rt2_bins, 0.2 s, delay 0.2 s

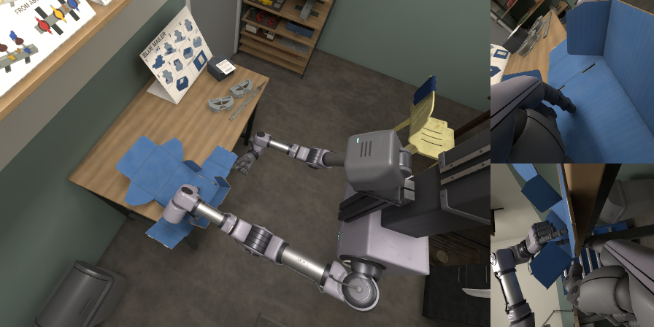R 481 -180 839, -26 74 62, 71 58 -40, 0, tips 33 78 96, 30 143 97, 5 40 64, -11 38 59, -27 35 56. L 663 34 835, 9 -3 -100, 3 100 -3, 67, tips 15 11 123, 25 -99 126, 5 -44 74, -11 -40 66, -27 -37 59. Base. Camera 442 306 1940, 3 -43 -90, -95 -29 10

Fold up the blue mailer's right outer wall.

0 128 127 149 121 125 131 255 128 128 128 128 128 128 128 128 128 128 128 128 128 128 128 128 128 128 128 128 128 116 128 128 128 128 128 128 128 128 128 128 128 128 128 128 128 128 128 128
